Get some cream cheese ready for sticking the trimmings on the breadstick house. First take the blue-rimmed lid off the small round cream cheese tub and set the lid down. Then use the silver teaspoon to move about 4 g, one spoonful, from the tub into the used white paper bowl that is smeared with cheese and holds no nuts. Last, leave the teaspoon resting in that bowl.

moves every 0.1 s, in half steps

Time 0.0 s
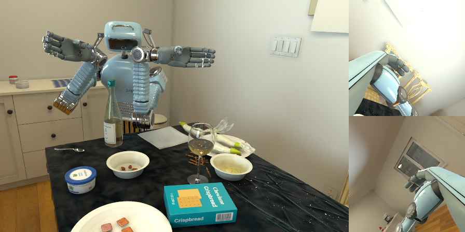C520 R413517472559489420420476444108t516523626i525655627m507655627r489656622l472656603e374593541 L521523485534496406406499466108t516477626i525345627m507345627r489344622l472344603e469601518

hold
Lt500501500i500499500
Lt500504499i500495497m500497498r500498499
Lt500508497i500490494m500492495r500494497l500497497
Lt500511494i500488492m500488493r500489494l500493493
Lt500510494i500490494m500488493r500488492l500491490
Li500495496r500491494l500492491
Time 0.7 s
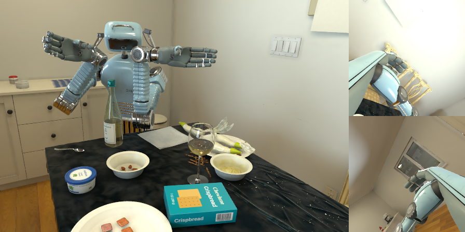C520 R413517472559489420420476444108t516523626i525655627m507655627r489656622l472656603e374593541 L521523485534496406406499466108t516489621i525332620m507333620r489334617l472339598e469601518

Ll500495494
Lm500499499l499495494
hold
L497498499l499497497
L493494490502504495500
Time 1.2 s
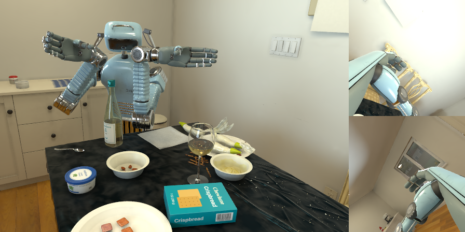C520 R413517472559489420420476444108t516523626i525655627m507655627r489656622l472656603e374593541 L520523484534496406406499466108t516489620i525330618m507330618r488329613l472334592e469601518

L482486473506512489500e513500499
R501498502 L468478455510520483500e520498496
L452474438515526474500e524500496
L434476422518532466500e530500498
L418480411523538462500e536500498
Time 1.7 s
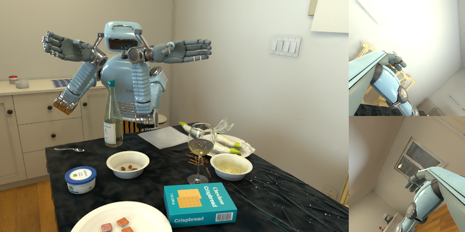C520 R413517472559489420420476444108t516523626i525655627m507655627r489656622l472656603e374593541 L509518470514502401403522487108t516489620i525330618m507330618r489329613l472333591e474601517

L402492403529542455500e540498498
L385508399531546450500e546498500
L374530400534550448500e550498500
L370556406538552447500e553496501
L372582416542552447500e555494502
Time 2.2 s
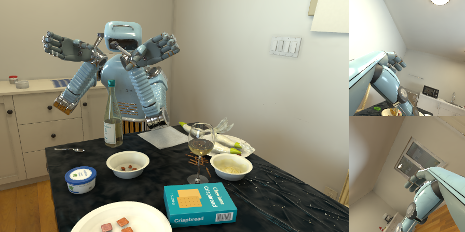C520 R413517472559489420420476444108t516523626i525655627m507655627r489656622l472656603e374593541 L476525442480535408428558538108t516489620i525330618m507329618r489329613l472333591e486600517

L378604429543552449500e556492504
L391624445545550452500e555492507
L409636461545548457500e554490509
L429642476543546464500e552490510
L447640492544540470500e548490510
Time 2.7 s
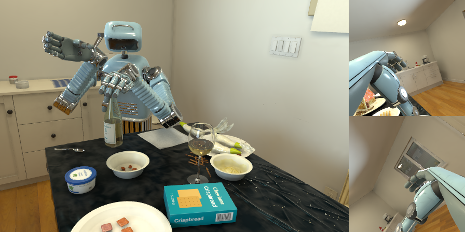C520 R413517472559489420420476444108t516523626i525655627m507655627r489656622l472656603e374593541 L448561430471578445482552583108t516489620i525330618m507329618r489329613l472333591e501597519

L462632503540536476500e543488510
L476616510535530480500e540488511
L489600516530524485500e534488509
L496580517527520491500e527492508
L499560513521514493500e520494507
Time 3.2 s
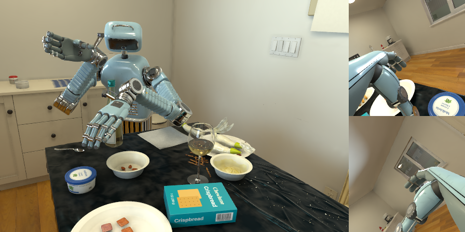C520 R413517472559489420420476444108t516523626i525655627m507655627r489656622l472656603e374593541 L442592434476595480512523596108t516489620i525330618m507329618r489329613l472333591e510594521

L500538511514510496500e512494503
L501518506e507496501
L500506504502502499500
L499500503502500499500
hold
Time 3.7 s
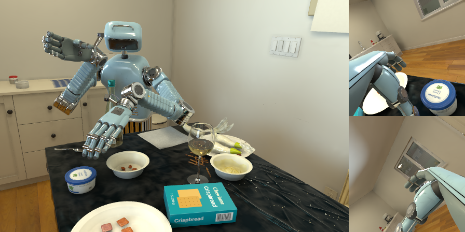C520 R413517472559489420420476444108t516523626i525655627m507655627r489656622l472656603e374593541 L442598436477597488517516597108t516489620i525330618m507329618r489329613l472333591e512593522

hold
hold
L500498500
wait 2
L479496507498500494500t500497501i500502502m500503502r500503502l500502502
L462496512496498491500i500505504m500505504r500506504l500504504
L458500514495500489500m500505504
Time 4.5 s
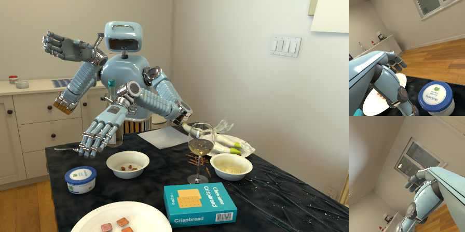C520 R413517472559489420420476444108t516523626i525655627m507655627r489656622l472656603e374593541 L438597437481597486517517597108t516487621i525332620m507332620r489332615l472335593e509593520

L468504512497502488500t500498501i500501501m500501500l500502503
L483504507t500491504i500505502m500503500
Lt500498501i500503502m500502501
L500498500t500494502i500507503m500505502
L500498500t500505498i500498500m500500501
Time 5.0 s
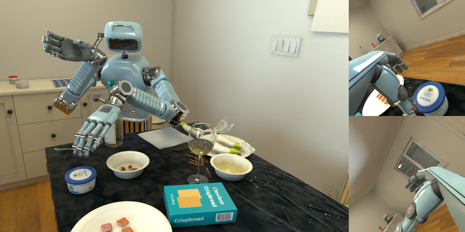C520 R413517472559489420420476444108t516523626i525655627m507655627r489656622l472656603e374593541 L434598438486598485519517597108t516482623i525339623m507337622r489335617l472337596e506593519

L498500501i500497499
L494510496t500505498
L488520488i500499499
L481534480
L476544475
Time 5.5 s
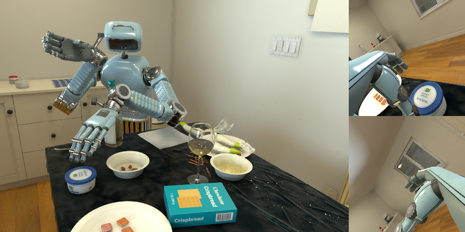C520 R413517472559489420420476444108t516523626i525655627m507655627r489656622l472656603e374593541 L431602435486598486519517597108t516486622i525336622m507336622r489335617l472337596e503595519

L476548475
L481546480
L489542490
L497538497
L498534501
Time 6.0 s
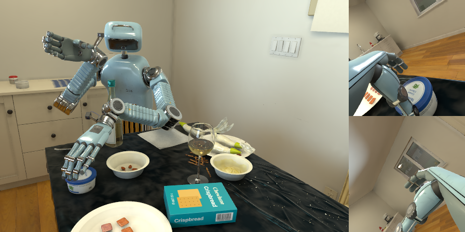C520 R413517472559489420420476444108t516523626i525655627m507655627r489656622l472656603e374593541 L427615431486598486519517597108t516486622i525336622m507336622r489335617l472337596e498600519

L500534500
L500526500
L501518502
hold
L500502500
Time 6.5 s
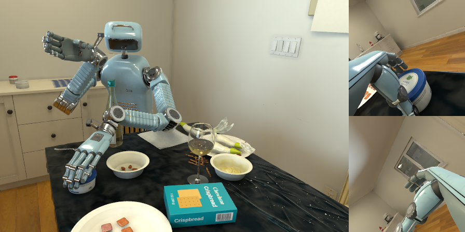C520 R413517472559489420420476444108t516523626i525655627m507655627r489656622l472656603e374593541 L427621431485598485519517597108t516486622i525336622m507336622r489335617l472337596e498603521

hold
Lt500494504i500512505m500512505r500512505l500509508
Lt500488505
Lt500488504i500511504m500511504r500512504l501508508
Lt500491501i500514501m500513501r500514501l501512503
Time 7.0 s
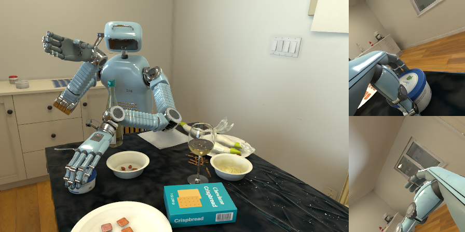C520 R413517472559489420420476444108t516523626i525655627m507655627r489656622l472656603e374593541 L427621431485598485519517597108t516475627i525349627m507349627r489349622l472347605e498603521

Li500513500m500512500r500512500l500515502
Lt500496499i500499500m500499500r500512500
Lt500494502r500505500
Lt500489501i500494500r500505500l500502500
Lt500490501i500502500m500501500r500496500l500495500
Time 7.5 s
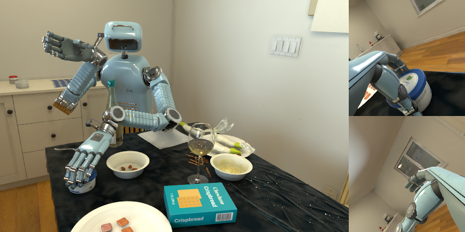C520 R413517472559489420420476444108t516523626i525655627m507655627r489656622l472656603e374593541 L427621431485598485519517597102t517469628i525350627m507350627r488357622l472362606e498603521

Lt500490501i500507501m500505500l500494500
Lt500488500i499515503m500510501r501505502
Lt500484500i499519504m500512501
Lt500483500
Lr501505501
Li498519504
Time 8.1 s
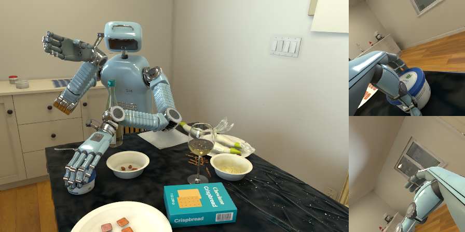C520 R413517472559489420420476444108t516523626i525655627m507655627r489656622l472656603e374593541 L427621431485598485519517597103t517467626i526349626m506348627r488354622l472355606e498603521

hold
hold
R499518503501494497500 L499474503t499492500m500509501r501506501
R497538503503488492500 L501450502t500489501
R495548504503484492500 L498438501500506500500r501505501e509466485
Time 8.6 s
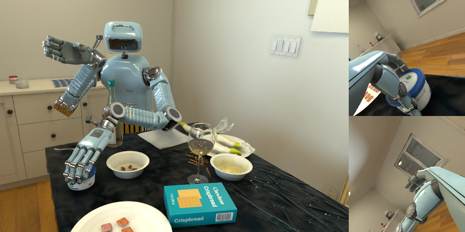C520 R413521472562489423422479441108t516523626i525655627m507655627r489656622l472656603e373597543 L427616431485598485519517597100t516468627i526352627m506350627r488355622l472356606e498601520

R499554503503482492500 L497442503500514500500m501511501r501505501e514464487
R496568502504480489500e474556540 L495448509498524501500e521468493
R495578504504478489500e468562551 L492452517498532501500
R493580505504476489500e465562556 L493458525500536500500
R493576505504476489500e467556560 L496458532501536502500
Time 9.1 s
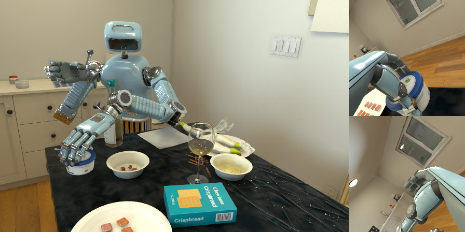C520 R412540474575485436434488426108t516523626i525655627m507655627r489656622l472656603e365613555 L425603434483598489541518589097t516466629i526354628m507351627r488354622l472356606e504592518

R492574508504478489500e465550561 L505460541499536503500
R491572510503478492500 L513462546498536501500
R491574508503478492500 L521462554500536500500
R491572508503478492500 L527458558500536500500
R492572508504478494500 L530452563500536500500
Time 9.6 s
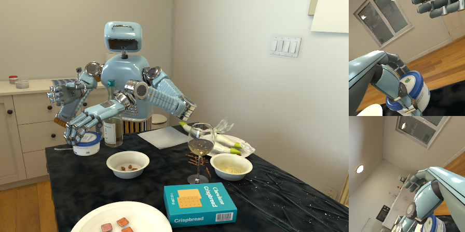C520 R411561476586480453451496413108t516523626i525655627m507655627r489656622l472656603e356625572 L429592448479598494569519570097t516466629i526354628m507351627r488354622l472356606e516587521

R492572508503480497500e459512557 L530450565502536499500
R493572505503482497500e460506550 L529446566502536499500
R499566503503482497500e466500538 L529442566502536499500
R510552498501482497500 L525442563502536499500
R520538496501482497500 L518446557502534499500
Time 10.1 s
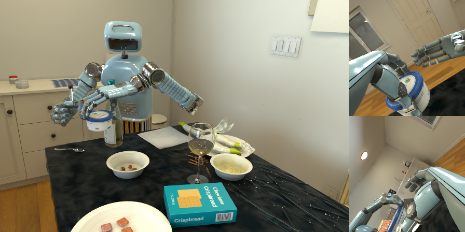C520 R411579478592477469468499405108t516523626i525655627m507655627r489656622l472656603e347626584 L436577466479598501589518543097t516466629i526354628m507351627r488354622l472356606e523580524

R530518494502488499500 L510462539504524498500
R539498490503494501500 L505480522504514498500
R549488488 L504492509i497513502r502506501
R553486486500498500500 L502498504500502500500
R553486486 L501498502
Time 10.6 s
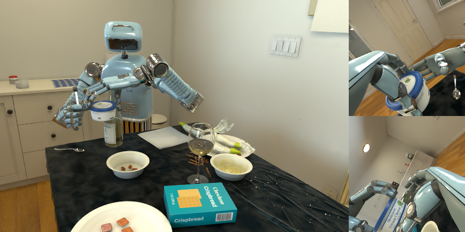C520 R422579475594477476475500403108t516523626i525655627m507655627r489656622l472656603e352626578 L438572472480598505593517531097t516466629i525354628m507351627r488353622l472356606e522578523

R551486487e543504468
R552484489e544502470 L500498500
R548486490e543500473
R530490494
hold
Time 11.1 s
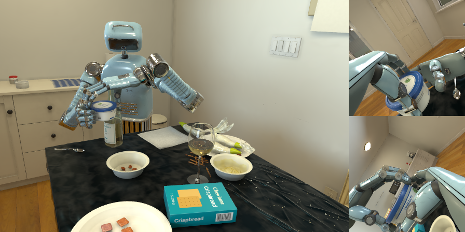C520 R435576472594477476475500403108t516523626i525655627m507655627r489656622l472656603e363627570 L438572472480598505593517531097t516465629i525354628m507351627r488353622l472356606e522578523

hold
R499500503
Rt500504500i500495500m500495500r500495500l500497502
Rt500508502i500488500m500488500r500488500l500491503
Rt500510501i500492500m500488500r500488500l500490502
Rt500510500i500502501m500488500r500488500l500488500
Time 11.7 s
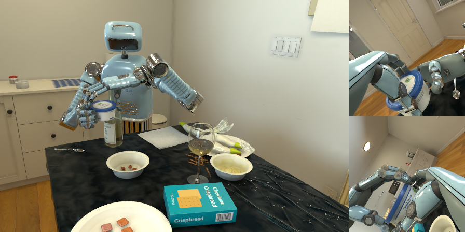C520 R435576471594477475475500403101t516530628i525650626m506645627r489645622l472647607e363627571 L438572472480598505594517531097t517465629i525354628m507351627r488354622l472356606e522578523

Rt500513500i500504501m500488500r500488500l500489500
Rm500501500r500495500l500495500
Rr500501500l500497500
Rt500501500i500498501m500498501r500505500l500505500
Rt500505503i499491503m500489501r500501500l500507500 Li498513502m500512502r502506501
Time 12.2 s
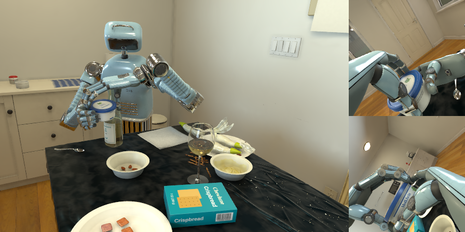C520 R435576472594477475475500403094t516539628i525654627m506645627r489641622l472638607e363627571 L438572471480598505593518531097t517465629i525354628m506351627r488354622l472356606e522578523

Rt501514503i499484504m500486500r500497501
Rt501518501i499482504m500486500
Rt501516500r500499500
Rr500501500
Rm501488500r500502500
Rr500501500
Rr500498500
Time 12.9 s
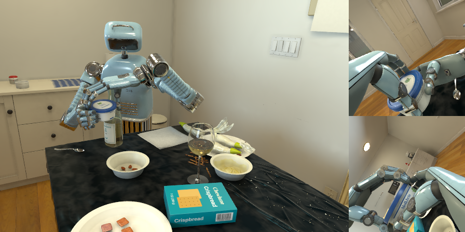C520 R435576471594477475474500403085t516543630i524649629m506640627r489640623l472644607e364627571 L438572472480598505593518531097t517466629i525354628m506351628r488354622l472356606e522578523

L500498500499500503500
L502494499499500507500
Rt500515500r500503500 L503488501498500510500
L503482501497500512500
Rr500501500 L500472500496500511500
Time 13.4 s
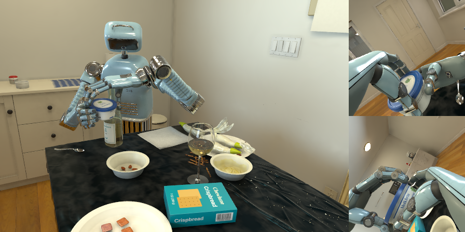C520 R435575472594476475475500403085t516544630i525649629m507641627r489641623l472644607e363627570 L438570472473596503592525531097t517466629i525354628m506351628r489356622l472356606e523580525

Rr500496500 L499460498498500505500
L499452498500500496500t499486501i500511502m500507500r499503501l500501500
Rm500487500r500499500 L497456499503500488500t499490500i501506500m500503499r499502500l500504500
Rr500504500 L496460500504500489500t500491499i501505500m500503499r499502500
L496476502502502495500t500491499i500504499r500502500l500503500
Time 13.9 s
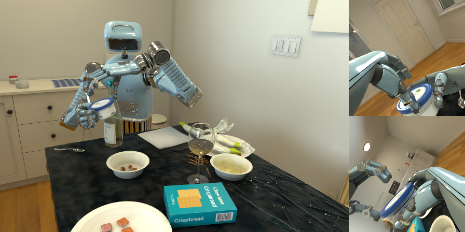C520 R435576472594476475475500403084t515544630i525650629m506640627r489640623l472644607e364627571 L438560472478597505593519531065t516449630i524371630m506364628r489361623l472359606e520572521

Rr500501500 Lt500495499i500501499r500502500l500503500
Rr500496500 Lt500492499i500507499m500508499l500503500
Lt500513498i501491498m500499499r500500499l500499500
R494498502499498503500t502514500r500499500 L499498503500504500500t500524499i501478499m500485500r500488499l500487500
R491498504498496505500r500503500 L495498504498510501500t500531498i501471499m500476500r500485499l500482496
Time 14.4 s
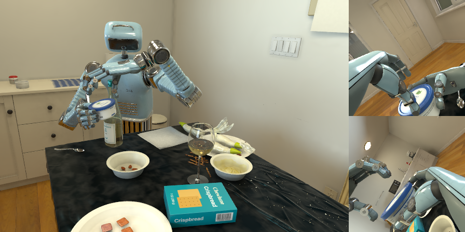C520 R434576472595478476476499403085t515543630i525649629m506640627r489638623l472644607e362626571 L438560472479598506594519529087t516461628i525357628m506357628r489356623l472352607e519571520

R488496507498494510500 L491496504497516503500l501490498
R486496508497492512500 L491494504497520503500t500513498r500491500l501499500
R483494507497490512500m500488500r500497500 L490494507499524503500l500499499
R482494508497490514500 L489494505497524503500
R482494510496490515500 L489496505497524503500
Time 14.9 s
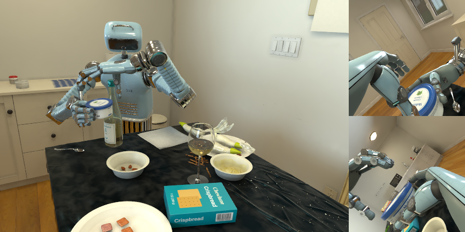C520 R430576474598489485484494401085t515543629i525649629m506640627r489638623l472644607e349617569 L435558473477597508597523508108t516478626i525345627m506345627r489343622l472344603e512571517

R482494510496490515500r500503500 L490498507497524503500t500500499
R482494508497490514500 L489500505497524503500
R482494508497490512500 L489500505497524503500
R482494508495490513500i499485503r500497500 L490502507497524503500t499503500
R483494507496490515500 L490504507499524503500
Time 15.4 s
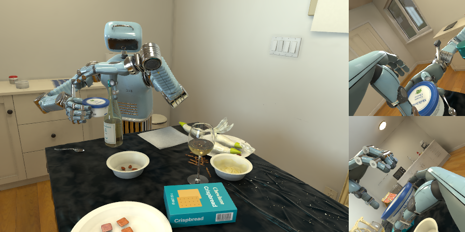C520 R426575477600501495495489401085t515543629i525649629m506640627r489639623l472644607e335602570 L432559475475596511595526484108t516477627i525345627m506345627r489343622l472344603e503570513

R485496506498492512500 L489506505496522502500
R489496505499496507500r500503500 L489506505496522502500
R495498504500498504500 L492504506499518503500
R499498503 L493502505499512503500t500503499i500495497m500494497r500495497l500496496
Rr500497500 L497500503498506501500t500505497
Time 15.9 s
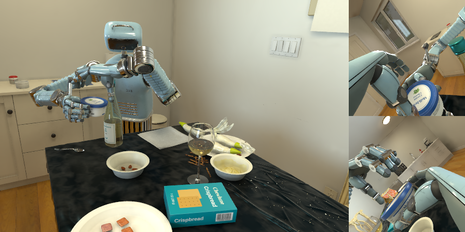C520 R424575478600506498499488401085t515543629i525649629m506640627r489640623l472644607e329593570 L430560476475596513591528468108t516479626i525342626m506342626r489341621l472342600e495567511

hold
L500500500
Rr500503500
hold
hold
Rr500497500
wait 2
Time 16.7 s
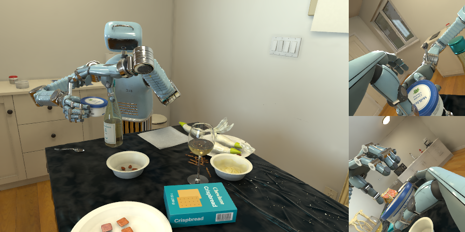C520 R424575478600506498498488401085t515543629i525649629m506640627r489638623l472644607e329593570 L430560475475596513591528468108t516483624i525340625m506339624r489339619l472340599e495567510

Rr500503500
R499498503
hold
R501498502r500497500
L501500502
L499506503
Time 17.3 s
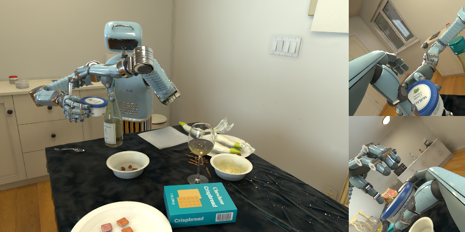C520 R424575478600506498498488401085t515543629i525649629m506640627r489638623l472644607e329593570 L430560475475596513591528468108t516483624i525340625m506339624r489339619l472340599e495567510

Rr500503500 L499516503
L496528502
L494534502
Ri499486503r500496500 L494538502501502502500
L494538502
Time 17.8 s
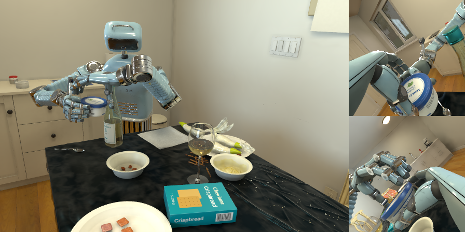C520 R424575478600506498498488401085t515543629i525649629m506640627r489640623l472644607e329593570 L429568476475596514590528468108t516483624i525340625m506339624r489339619l472340599e496573511

Rr500498500 L497532503
Rt502516500r500504500 L497520503
L498510501
hold
Rr500496500 L501500502
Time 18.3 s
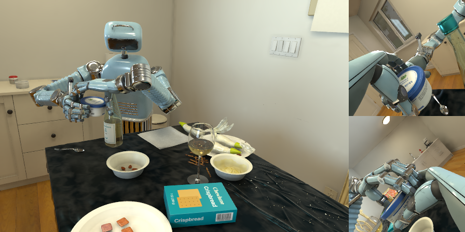C520 R424575478600506498498488401086t516543629i525650628m506640627r489641623l472644607e329593570 L428574476475596514590528467108t516483624i525340625m506339624r489339619l472340599e497577512

Lt500499502i500505503m500505503r500505503l500505505
Lt500490503i500512503m500512503r500512503l501510508
Rr500503500 Lt500488502i500512502m500512502r500512502
Li500513500m500512500r500513501l500509503
Lt500499500i500512500m500512500r500512500l500512500
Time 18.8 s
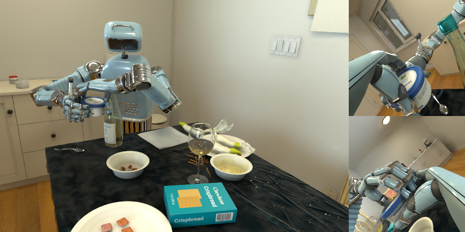C520 R424575478600506498498488401086t516543629i525650628m506640627r489640623l472644607e329593570 L428574476475596514590528467104t516473627i525352627m506353627r489353622l473351607e497577512

Rr500497500 Lt500509497i500499500m500513500r500512500l500511499
Lt500495502i499501502m500499501r500503500l500502499
Lt500483503i499507502m500499501
Ri500485503m500487500r500503500 Lt501474504i499515502m500502501
Lt501477502i499517502m500509500r500504501l500499500
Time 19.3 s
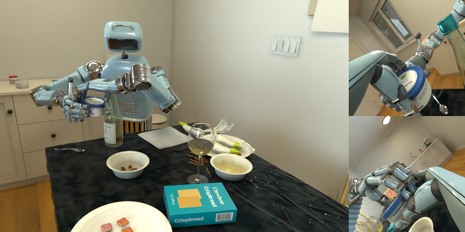C520 R424575478600506498499488401085t516543629i525650628m506640628r489638623l472644607e329593570 L428574476475596514590528467096t515468629i525354627m506357628r489360622l473358606e497577512

Lt501480502
Ri499486503r500496500
hold
Rr500498500
Rr500504500
Rt500512501i499488503m500490500r500503500
Rt500505500i500496501m500496500r500500499
Rt500499501i500501500m500501500r500498500l500501500
Rt500498500i500503500m500503500r500501500l500502501
Rt500496499m500505500r500504500l501502502
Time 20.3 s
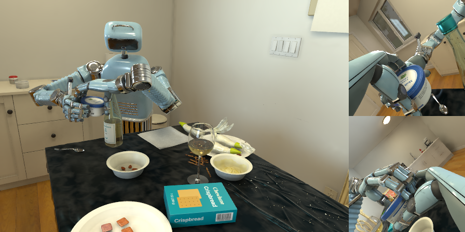C520 R424575478600506498499488401089t516541630i525652628m506642628r489639623l472645607e329593570 L428574476475596514590528467094t515465629i525354627m506357627r489361623l473358606e497577512

Rt500487497i500502500m500512500r500511500l500509498
Rt500483496i500502500m500510500r500511500l500509496 Li498520503m500509501
Rt500482495i500500499r500509500l500504497
Rt500493498i500499499m500501499l500501500
Rt500501501
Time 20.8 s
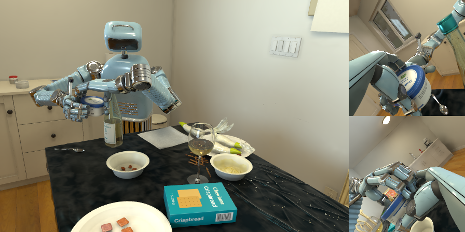C520 R424575478600506498498488401108t516521625i525653628m506653627r488653623l472654604e329593570 L428574476475596514590528467094t515465629i525354627m506357627r488361623l473358606e497577512

Rl500499501
hold
Rl500499501
Rl500501500
hold
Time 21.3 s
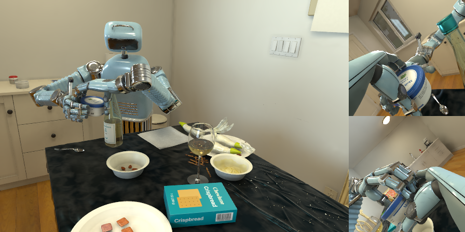C520 R424575478600506498498488401108t516525627i525653627m506653627r488653623l472654605e329593570 L428574476475596514590528467094t515465629i525354627m506357627r488361623l473358606e497577512

R501500502501502497500l500501499
R501502502502506495500
R503504503506510489500
R505506502509514485500
R505506502509516485500
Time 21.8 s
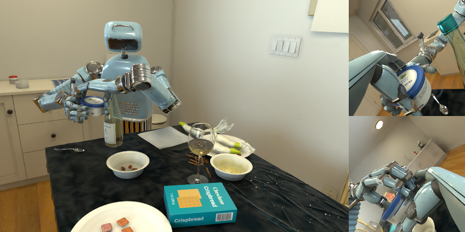C520 R424576478600499490490493401108t516525627i525653627m506653627r488653623l473652606e334604571 L428574476475596514590528467094t515465629i525354627m506357627r488361623l473358606e497577512

R506504504509516485500
R505504502507512486500
R503502501504508489500 Lt500484501i498521504
R501500502502504495500
R501500502
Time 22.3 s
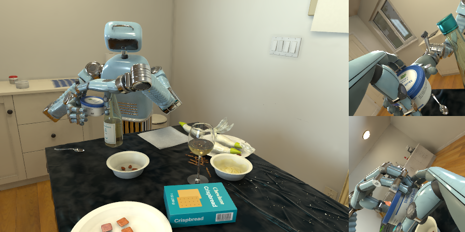C520 R425576477598490480480501402108t516525627i525653627m506653627r488653623l473652606e343616573 L428574476475596514590528467096t515467629i525353627m506357628r488361623l473358606e497577512

hold
Rt500504499i500495500m501495500r500496500l500499500
Rt500507502i500488500m501487500r500489500l500488500
Rt500510501i500488500m500487500r500489500
Rt500511500i500488500m500487500r500489500l499492497
